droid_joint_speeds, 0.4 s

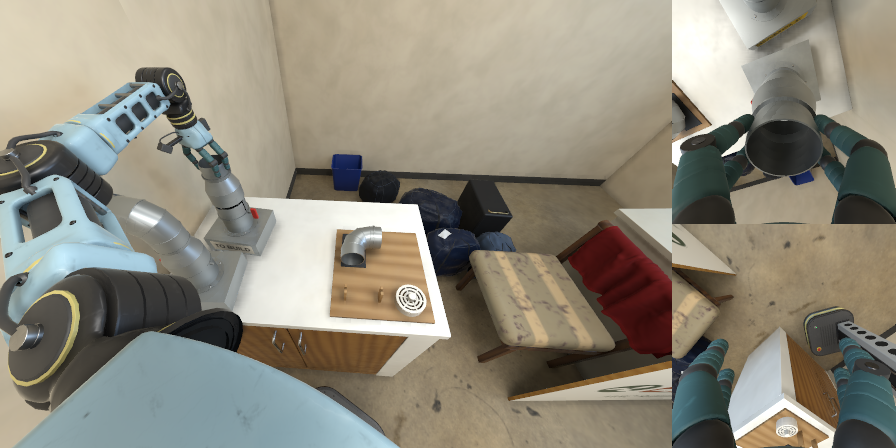R joints 9 96 -27 102 -83 72 24, 379 -470 208, -2 7 -100, -97 25 4, 112, tips 19 -66 131, 19 66 131, -19 66 131, -19 -66 131. L joints 117 86 -111 62 -89 90 70, 408 658 328, 11 1 -99, -6 100 0, 59, tips 19 37 130, 19 -38 131, -19 -39 131, -19 39 131. Torso joints 916. Base. Head 32 48. Camera 119 43 714, 56 35 -75, 53 -85 0

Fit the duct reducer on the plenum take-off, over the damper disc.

[0.00, 0.00, 0.00, 0.00, 0.00, 0.00, 0.00, 0.00, 0.000, 0.000, 0.000, 0.000, 0.000, 0.000, 0.000, 0.000, 0.000, 0.000, 0.000, 0.000, -0.04, 0.06, -0.02, 0.08, 0.01, -0.06, 0.03, 0.60, 0.000, 0.000, 0.000, 0.003, 0.000, 0.000, 0.003, 0.000, 0.000, 0.003, 0.000, 0.000, 0.000, 0.000, 0.000, 0.000, 0.00, 0.00]
